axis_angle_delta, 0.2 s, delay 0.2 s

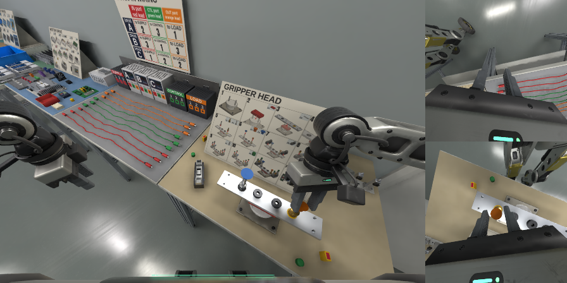R 230 -225 990, -35 -2 -94, -7 100 1, 33. L 301 350 990, 0 0 -100, 84 54 0, 34. Base. Head 0 49. Camera 118 0 1358, 66 0 -75, 0 -100 0

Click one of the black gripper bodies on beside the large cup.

right position: 1.9 3.6 4.6; rotation: -0.06 -0.23 -0.97 8.1
left position: 0.0 0.0 0.0
base: 0.0 0.0 0.0
head: 0.0 -0.1
